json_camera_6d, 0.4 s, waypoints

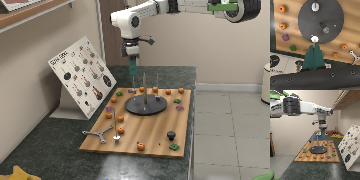R -9 -81 1414, 6 91 40, 20 38 -90, 3. Base. Camera 1494, -6 -91 -41
{"arm": {"position": [-0.009, -0.081, 1.414], "rotation": [0.977, -0.138, 0.161, 0.202, 0.383, -0.901], "gripper": 0.003}, "base": [0.000, 0.000, 0.000]}

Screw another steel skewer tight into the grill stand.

{"arm": {"position": [-0.009, -0.086, 1.425], "rotation": [0.961, -0.165, 0.223, 0.270, 0.373, -0.888], "gripper": 0.000}, "base": [0.000, 0.000, 0.000]}
